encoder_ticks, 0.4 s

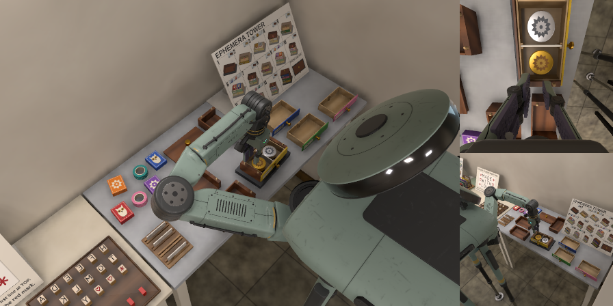R joints -46 105 75 133 -111 -89 -2, 530 -139 905, 0 -1 -100, -100 -5 0, 20. Torso joints 617. Base. Camera 56 503 2005, 39 -44 -81, -74 -67 0
1528,3248,2906,3560,785,1031,2023,20,617,0,0,2048

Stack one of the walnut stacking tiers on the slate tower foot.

1314,3192,2873,3610,794,979,2195,20,617,0,0,2048
